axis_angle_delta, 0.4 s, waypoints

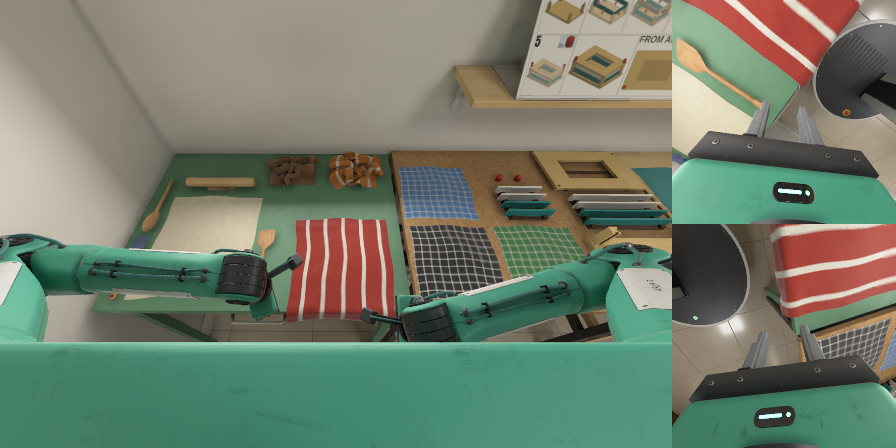R 283 -149 876, 29 -1 -96, 96 -1 29, 46. L 338 162 890, 18 2 -98, -91 -37 -18, 41. Base. Head 0 55. Camera 126 0 1506, 57 0 -82, 0 -100 0

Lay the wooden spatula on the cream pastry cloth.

right position: 0.0 0.0 0.0
left position: 6.3 3.4 0.0; rotation: -0.18 0.13 0.98 26.6
base: 0.0 0.0 0.0
